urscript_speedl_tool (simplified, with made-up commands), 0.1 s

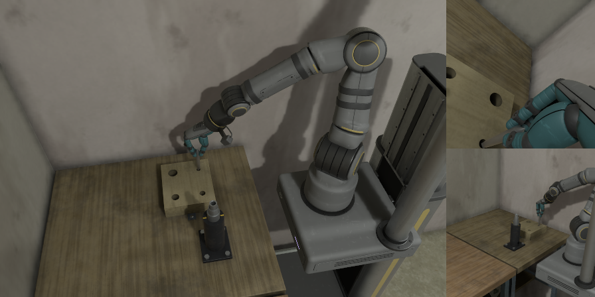R -85 788 755, 0 100 0, -99 0 16, 4, tips 12 29 105, 17 45 106, 3 46 105. Camera 1724, -1 71 70, 100 1 0

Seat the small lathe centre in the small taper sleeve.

speedl(in_tool([0.002, -0.008, -0.059, 0.00, 0.00, 0.17]), a=5)
rq_move(255)
set_thumb([0.000, 0.000, 0.000])
set_index([0.000, 0.000, 0.000])
set_middle([0.000, 0.000, 0.000])
